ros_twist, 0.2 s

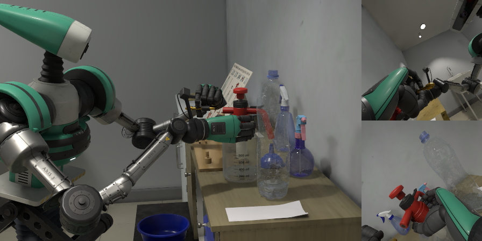R 583 153 1038, 24 96 -14, 97 -23 8, 51, tips 15 12 124, 21 79 125, 4 78 126, -12 78 122, -28 85 109. L 459 150 1068, -2 -88 -47, -10 47 -88, 0, tips 18 -35 106, 20 -54 108, 7 -44 64, -10 -42 58, -22 -41 52. Base. Camera 806 -1167 1331, -29 94 -21, 96 28 -5

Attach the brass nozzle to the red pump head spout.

right_twist: {linear: {x: 0.000, y: 0.000, z: 0.000}, angular: {x: 0.00, y: 0.00, z: 0.00}}
right_gripper: {position: 0.037}
right_thumb: {thumb_x: 0.000, thumb_y: 0.000, thumb_z: 0.000}
right_index: {index_x: 0.000, index_y: 0.000, index_z: 0.000}
right_middle: {middle_x: 0.000, middle_y: 0.000, middle_z: 0.000}
right_ring: {ring_x: 0.000, ring_y: 0.000, ring_z: 0.000}
right_little: {little_x: 0.000, little_y: 0.000, little_z: 0.000}
left_twist: {linear: {x: 0.000, y: 0.000, z: 0.000}, angular: {x: 0.00, y: 0.00, z: 0.00}}
left_gripper: {position: 0.000}
left_thumb: {thumb_x: 0.000, thumb_y: 0.000, thumb_z: 0.000}
left_index: {index_x: 0.000, index_y: 0.000, index_z: 0.000}
left_middle: {middle_x: 0.000, middle_y: 0.000, middle_z: 0.000}
left_ring: {ring_x: 0.000, ring_y: 0.000, ring_z: 0.000}
left_little: {little_x: 0.000, little_y: 0.000, little_z: 0.000}
cmd_vel: {linear: {x: 0.000, y: 0.000}, angular: {z: 0.00}}
